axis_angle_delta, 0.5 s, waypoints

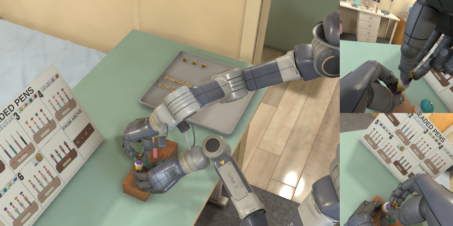R 574 13 156, 0 1 -100, 99 -13 0, 6, tips 15 36 125, 24 56 125, 6 57 125, -10 41 61, -22 40 55. L 576 15 86, 73 -37 -57, -45 -89 0, 6, tips 15 -36 124, 21 -56 125, 4 -58 125, -12 -52 122, -27 -53 109. Base. Camera 393 808 1111, 9 -71 -70, -99 -12 0

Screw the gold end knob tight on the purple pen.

right position: 0.1 0.2 0.0; rotation: -0.02 0.01 -1.00 49.4; gripper: 0.7; thumb: 0.0 -0.2 0.0; index: 0.0 0.2 0.0; middle: 0.0 0.2 0.0; ring: 0.0 0.0 0.0; little: 0.0 0.0 0.0
left position: 0.0 0.0 0.0; gripper: 0.0; thumb: 0.1 -1.2 -0.4; index: -0.1 0.7 -0.3; middle: 0.0 0.7 -0.3; ring: 0.0 -0.1 0.0; little: 0.0 0.0 0.0
base: 0.0 0.0 0.0
